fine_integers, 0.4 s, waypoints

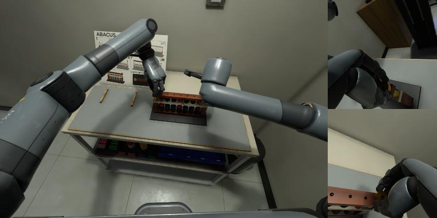R 555 -206 179, 1 1 -100, 82 -57 0, 16, tips 18 30 123, 25 61 124, 6 64 124, -13 42 57. L 590 29 180, 0 0 -100, 80 60 0, 16, tips 18 -30 123, 25 -63 125, 6 -64 125, -13 -42 57. Camera 125 -1 634, 62 -2 -79, -3 -100 0
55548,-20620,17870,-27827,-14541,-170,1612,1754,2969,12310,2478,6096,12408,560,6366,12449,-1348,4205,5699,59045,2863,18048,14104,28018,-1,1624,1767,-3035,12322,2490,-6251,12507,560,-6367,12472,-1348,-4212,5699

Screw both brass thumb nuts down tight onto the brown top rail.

55620,-20789,17959,-29847,-10086,-132,141,1792,4388,11892,2389,5437,12186,560,5595,12186,-1326,4131,5764,59199,2792,18139,18357,25502,94,181,1854,-4364,11918,2390,-5436,12269,560,-5554,12164,-1327,-4137,5763
